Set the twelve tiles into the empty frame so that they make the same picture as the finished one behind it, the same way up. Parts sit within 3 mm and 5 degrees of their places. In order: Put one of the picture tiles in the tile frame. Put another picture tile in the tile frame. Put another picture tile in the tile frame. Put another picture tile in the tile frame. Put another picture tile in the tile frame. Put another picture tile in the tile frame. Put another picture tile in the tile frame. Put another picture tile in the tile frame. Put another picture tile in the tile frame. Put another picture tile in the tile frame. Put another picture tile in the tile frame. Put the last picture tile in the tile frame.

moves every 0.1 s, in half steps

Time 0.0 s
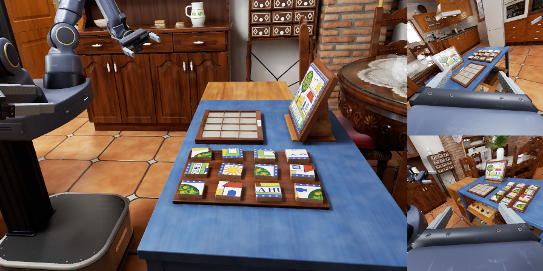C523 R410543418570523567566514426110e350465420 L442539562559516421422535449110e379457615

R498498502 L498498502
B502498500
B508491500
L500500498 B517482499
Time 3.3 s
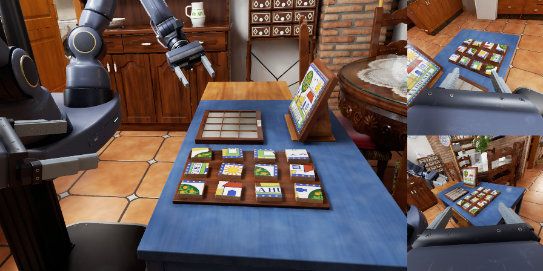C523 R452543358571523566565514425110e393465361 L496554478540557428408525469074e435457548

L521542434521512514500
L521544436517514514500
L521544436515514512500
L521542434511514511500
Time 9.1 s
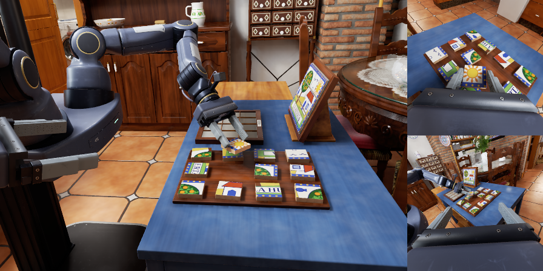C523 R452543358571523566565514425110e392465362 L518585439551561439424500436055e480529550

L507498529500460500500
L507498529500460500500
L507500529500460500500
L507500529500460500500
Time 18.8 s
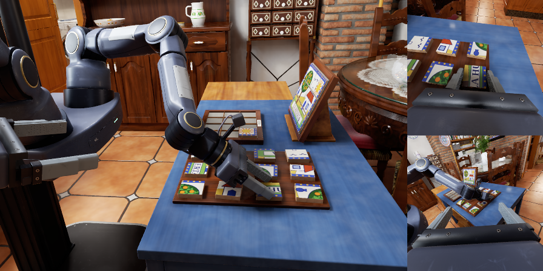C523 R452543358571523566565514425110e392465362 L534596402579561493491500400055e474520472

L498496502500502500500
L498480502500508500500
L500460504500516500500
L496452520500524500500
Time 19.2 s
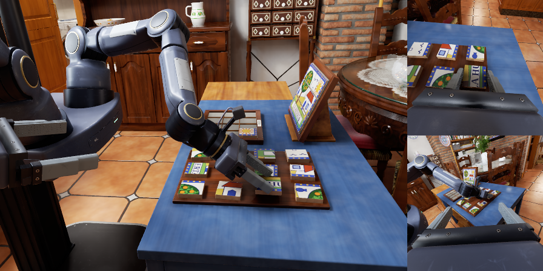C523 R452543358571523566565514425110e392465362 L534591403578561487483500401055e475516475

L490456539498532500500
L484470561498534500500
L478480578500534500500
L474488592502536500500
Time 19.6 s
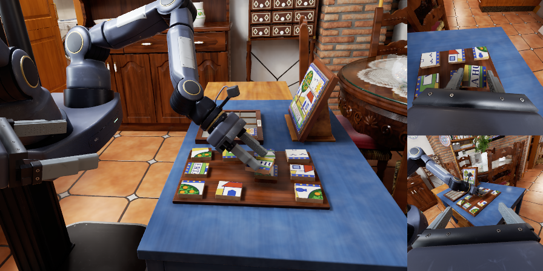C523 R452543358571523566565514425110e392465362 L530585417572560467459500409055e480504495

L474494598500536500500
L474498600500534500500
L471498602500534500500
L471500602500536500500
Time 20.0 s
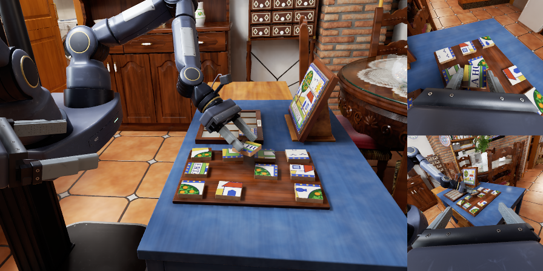C523 R452543358571523566565514425110e392465361 L524585437562561450437500423055e481498522

L471500604500536500500
L471500602500534500500
L471498602500534500500
L474498600500536500500
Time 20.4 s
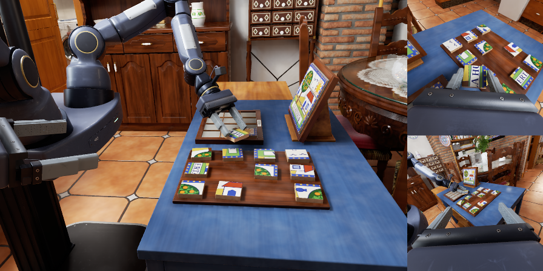C523 R452543358571523566565514425110e392465361 L518585459547561436419500441055e474498550

L473500602500536500500
L473500602500536500500
L473498602500536500500
L471498602500534500500
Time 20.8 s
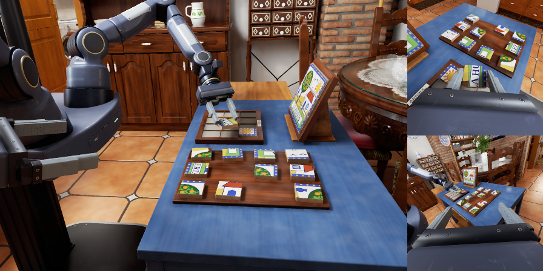C523 R452543358571523566565514425110e392465361 L513585481528561426406500465055e460503573

L472500600498534500500
L472502600498536500500
L472506596500536502500
L474512592500536502500e475528526
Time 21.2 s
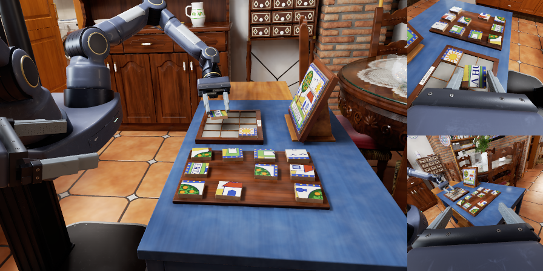C523 R452543358571523566565514425110e392465361 L508585500511561421401500487055e448507585

L478518578500534500500
L482520558500528500500
L488520539500522500500
L494514519500514500500
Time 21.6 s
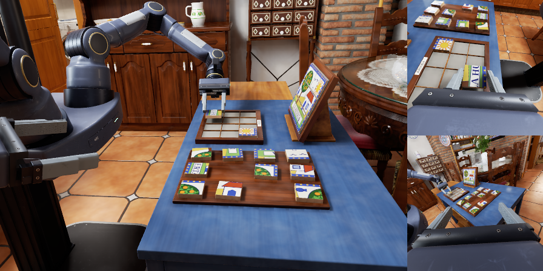C523 R452543358571523566565514425110e392465361 L504590514493561421400500509055e447513587

L497508508
L498504502500502500500
hold
hold
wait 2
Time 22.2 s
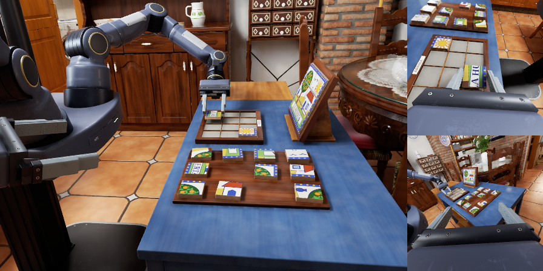C523 R452543358571523566565514425110e392465361 L504591514491561421401500511055e448514587

hold
L500498498
hold
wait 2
L498508500
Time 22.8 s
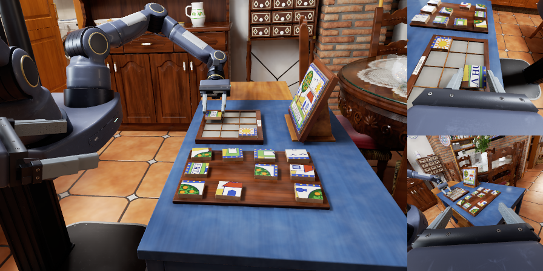C523 R452543358571523566565514425110e392465361 L504591514491561421401500511055e448514587

L498516500
L498518500
L498514500
L498508500
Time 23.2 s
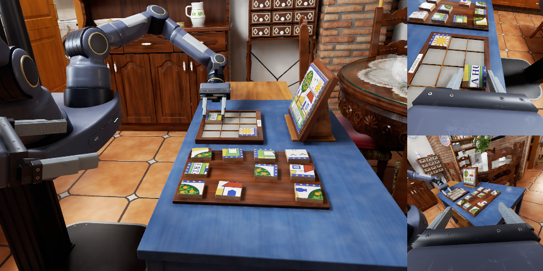C523 R452543358571523566565514425110e392465361 L504594514491560421401500511055e449516587

L498508500500500500510
L498510500500500498507
hold
L498508500502500498500
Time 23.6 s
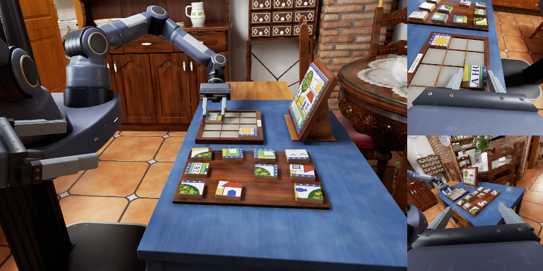C523 R452543358571523566565514425110e392465361 L504594514491560421401499511057e449517586

hold
hold
hold
hold
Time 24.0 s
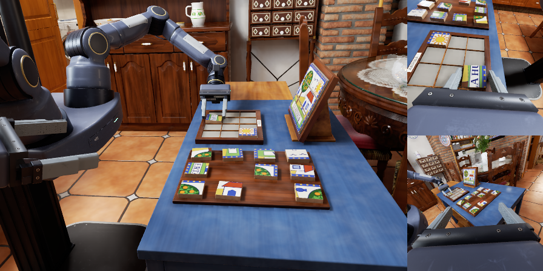C523 R452543358571523566565514425110e392465361 L504595514491561421401500511062e449517586

hold
L498496502
L498494500500500500484
hold
L500498500
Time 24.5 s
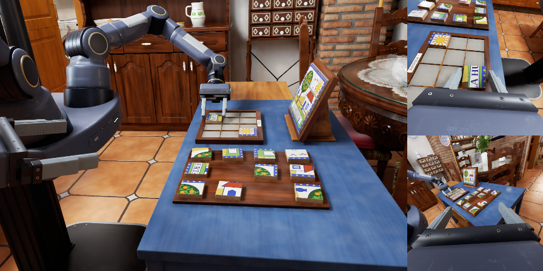C523 R452543358571523566565514425110e392465361 L504595514491561421401500511062e449516586

hold
hold
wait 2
L500498500
L502500500
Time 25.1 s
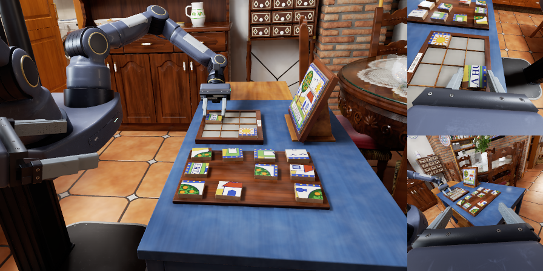C523 R452543358571523566565514425110e392465361 L504595514491561421401500511055e449516586

hold
L500502500500500500510
L500502500500500500507
hold
hold
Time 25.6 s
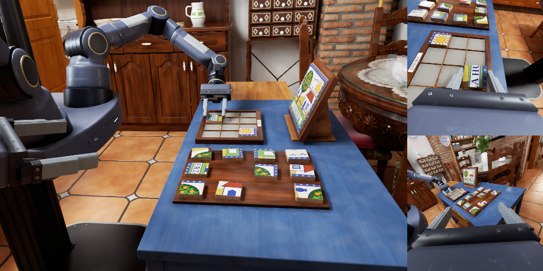C523 R452543358571523566565514425110e392465361 L504595514491561421401500511057e450517586

hold
hold
hold
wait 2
L498480502
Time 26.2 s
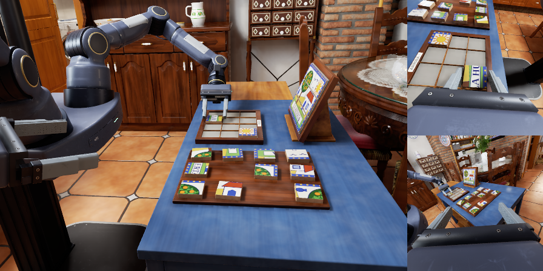C523 R452543358571523566565514425110e392465361 L504595514491561421401499511062e450517586

L498462498500500498512e490480503
L508456481
L518462462
L529472439
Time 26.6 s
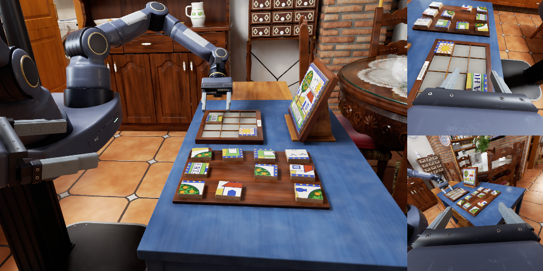C523 R452543358571523566565514425110e392465361 L506588510491561421401500511074e450512585

L534480423
L540488410
L544492404e560516450
L546496402
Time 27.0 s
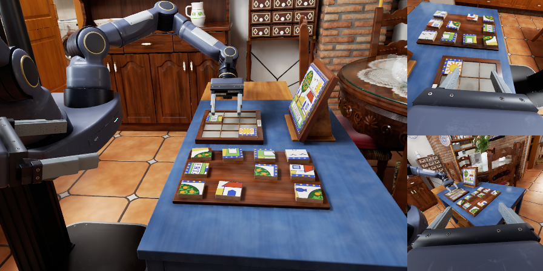C523 R453543358571523566565514425110e392465361 L515585491491561421401500512074e462513575

L546498404
L546498402
L546500402
L546502402
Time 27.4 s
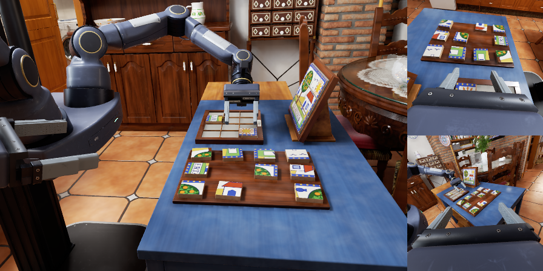C523 R452543358571523566565514425110e392465361 L525585470491561421401500512074e474516560

L546504404e545532420
L541510412e538536422
L536514421e532532423
L526516442e523526438
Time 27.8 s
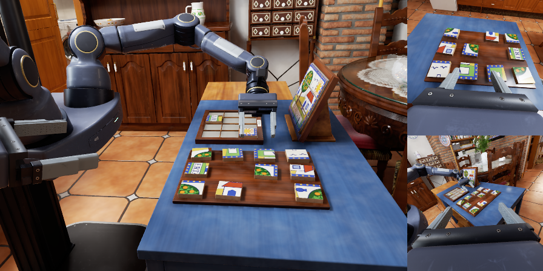C523 R452543358571523566565514425110e392465361 L534587450491561421401500512074e483523542

L516516463e512520459
L510512481
L505506492
hold
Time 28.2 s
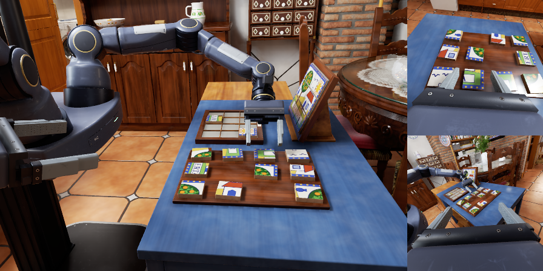C523 R452543358571523566565514425110e392465361 L537590444491561421401500511074e485526536

hold
hold
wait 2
L498500504
hold
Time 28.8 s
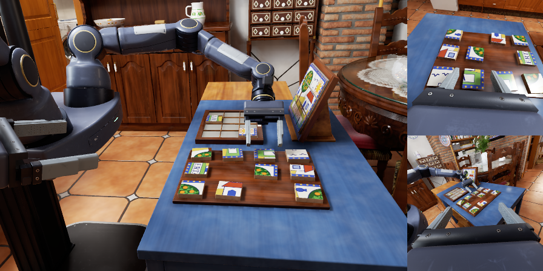C523 R452543358571523566565514425110e392465361 L537590445491561421401500511074e485526536

hold
hold
L500516502
L502532500
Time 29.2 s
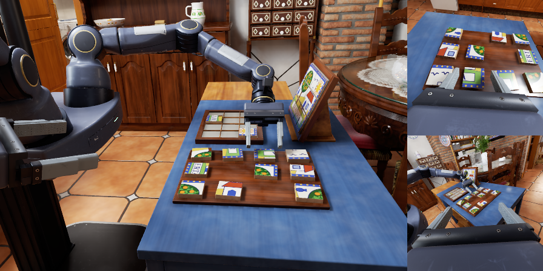C523 R452543358571523566565514425110e392465361 L537593445491561421401500511074e485527536

L500528500
L500514502
hold
hold
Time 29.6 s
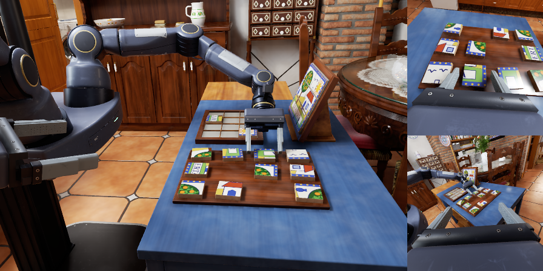C523 R452543358571523566565514425110e392465361 L537596445491561421401500511074e485530535

L498498500498500500472
hold
hold
hold
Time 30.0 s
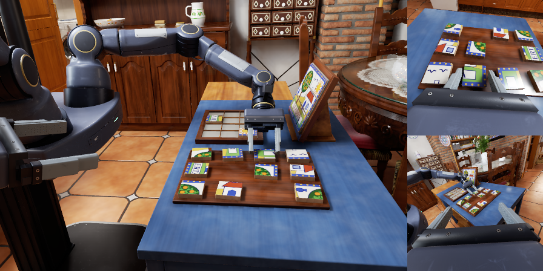C523 R452543358571523566565514425110e392465361 L537596445491560421401500511056e485531535

hold
hold
L500494502500498500500
L500478502500492500500
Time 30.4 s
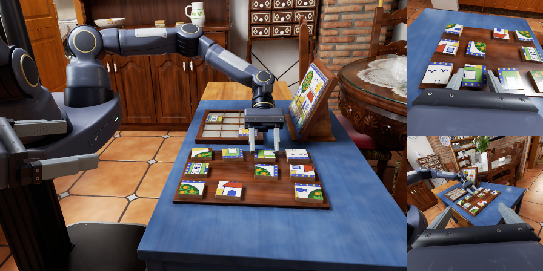C523 R452543358571523566565514425110e392465361 L538596445492561421401500510055e485530535

L498460504500482500500
L493454509500472500500
L486458517500466500500
L479470526500464500500
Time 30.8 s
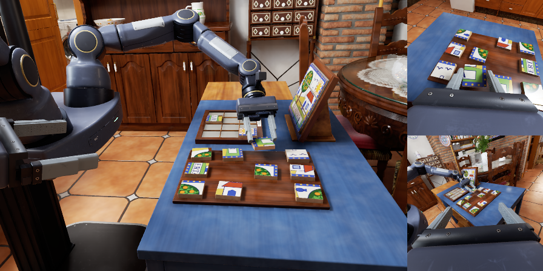C523 R452543358571523566565514425110e392465361 L536587447509561421401500489055e482519543

L473480531500464500500
L468488537500464500500
L466492539498464500500
L464496538498464500500
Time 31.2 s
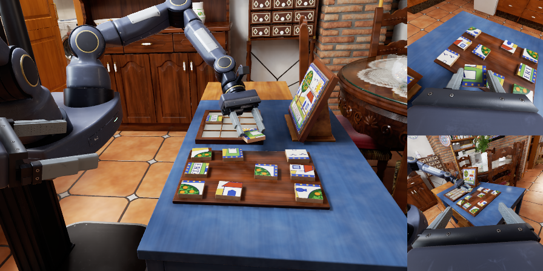C523 R452543358571523566565514425110e392465361 L529585454530560426407500462055e477507552

L463498542500462500500
L466498541500462500500
L466498541500462500500
L466498541500464500500e485460490
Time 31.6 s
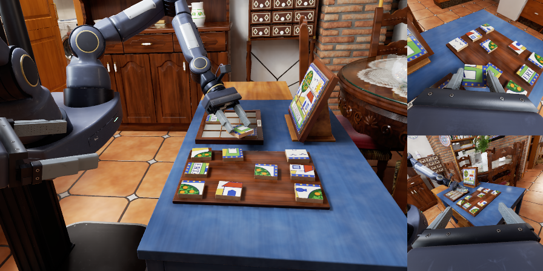C523 R452543358571523566565514425110e392465361 L523585462547561436420500440055e472498554

L464498538500464500500e490464485
L464498540500462500500
L465498543500462500500
L466500541500462500500
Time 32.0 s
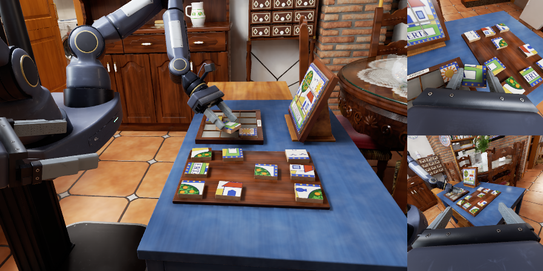C523 R452543358571523566565514425110e392465361 L514585472564561453442500419055e470491552

L466500541500462500500
L464502540500464500500
L464506540500462500500
L468512537500462500500
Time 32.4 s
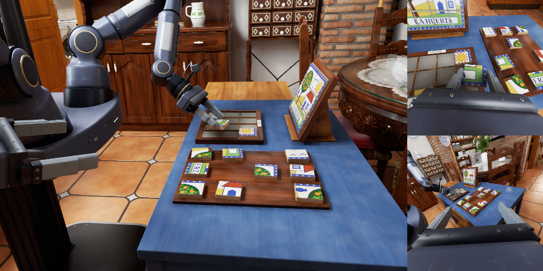C523 R452543358571523566565514425110e392465361 L507586480575561473466499406055e471492549

L472518533500464500500
L477520526500468500500
L484518516502476498500
L491514509500486498500
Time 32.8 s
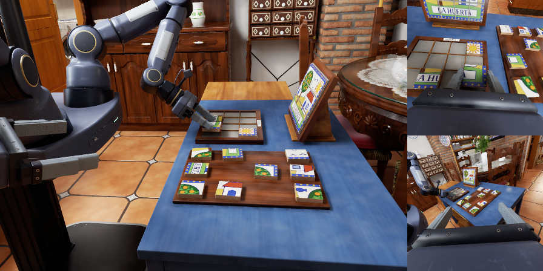C523 R452543358571523566565514425110e392465361 L503590485579561490487500401055e477500544

L498508504500494500500
L500504504
hold
hold
hold
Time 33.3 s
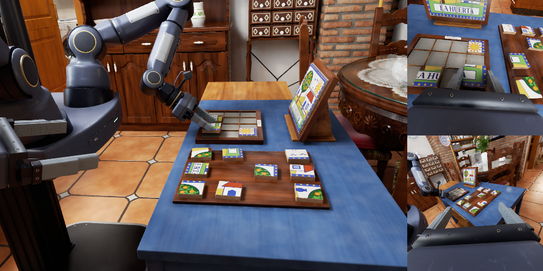C523 R452543358571523566565514425110e392465361 L503591486579561491488500401055e478502544

L496508500500498500500
L494516499
L496518500
L498514502
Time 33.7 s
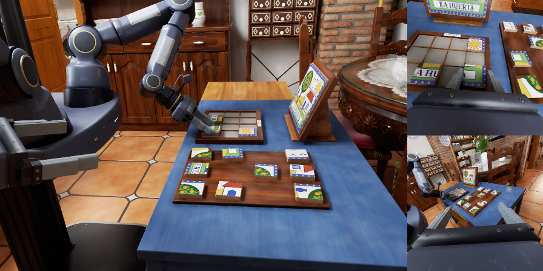C523 R452543358571523566565514425110e392465361 L502593485579561492489500401055e479505542

L498510502
L498506502500500500510
L500502502500500500507
hold
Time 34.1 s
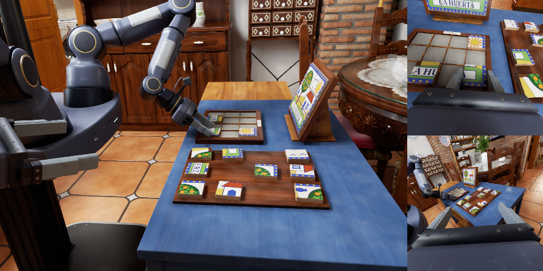C523 R452543358571523566565514425110e392465361 L502596485579561492489500401060e480507542

hold
hold
L498498500
hold
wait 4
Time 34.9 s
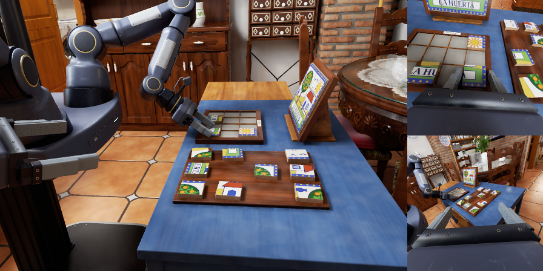C523 R452543358571523566565514425110e392465361 L502595485579561492489500401062e480507542

L498482502
L500462500498500498512
L508456485
L517462468500502500500e493462475
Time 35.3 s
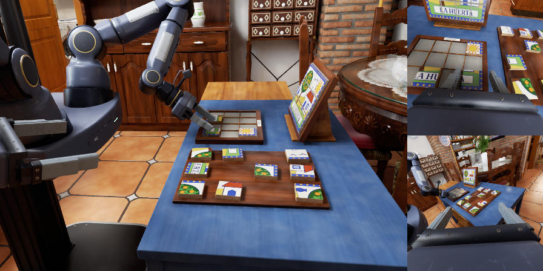C523 R452543358571523566565514425110e392465361 L503589483579560491489500401073e478501542

L530472447500502500500
L539480432500502498500
L545488420500504498500
L547492416
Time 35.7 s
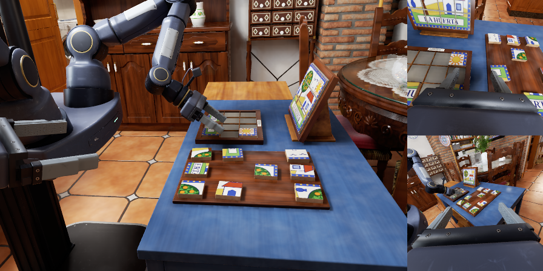C523 R452543358571523566565514425110e392465361 L511585470579560490487500401074e480498532

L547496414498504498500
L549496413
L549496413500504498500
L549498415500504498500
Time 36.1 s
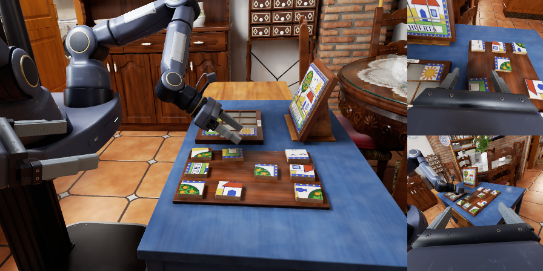C523 R452543358571523566565514425110e392465361 L523585449580559488485501401074e483502519

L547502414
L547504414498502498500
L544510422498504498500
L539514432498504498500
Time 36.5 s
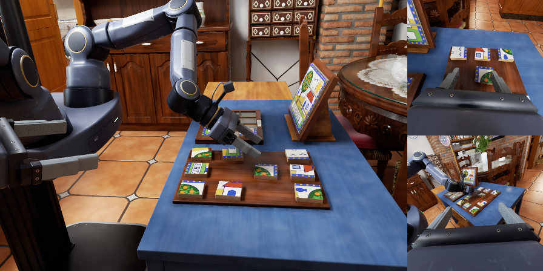C523 R452543358571523566565514425110e392465361 L532586432580558486483500401074e484508506

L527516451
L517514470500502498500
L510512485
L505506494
